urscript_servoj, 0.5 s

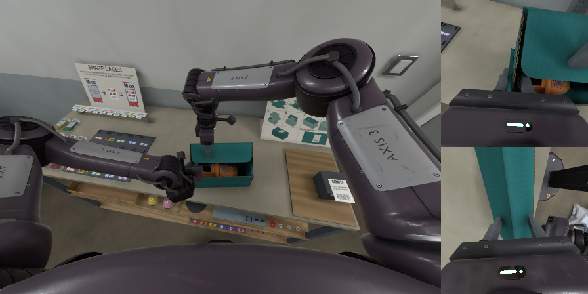R joints 108 -6 -120 67 -69 37 73, 498 48 1063, -16 0 -99, -99 -1 16, 57. L joints 87 39 -122 125 -44 -71 -21, 464 123 992, 78 1 -63, 3 -100 2, 24. Torso joints 846. Base. Head 0 52. Camera 131 2 1550, 61 0 -79, 0 -100 0
servoj([1.8831, -0.1133, -2.0999, 1.1748, -1.2056, 0.6484, 1.2745]) # right
rq_move(122) # right
servoj([1.5162, 0.6778, -2.1356, 2.1874, -0.7691, -1.2451, -0.3604]) # left
rq_move(199) # left
set_torso([0.846])
set_base([0.000, 0.000, 0.0000])
set_head([-0.0010, 0.9081])

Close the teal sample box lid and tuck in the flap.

servoj([1.8788, -0.1131, -2.1034, 1.1720, -1.2032, 0.6473, 1.2730]) # right
rq_move(124) # right
servoj([1.3203, 0.7202, -1.8097, 2.2095, -1.2104, -1.1248, -0.1737]) # left
set_base([0.000, 0.000, -0.0004])
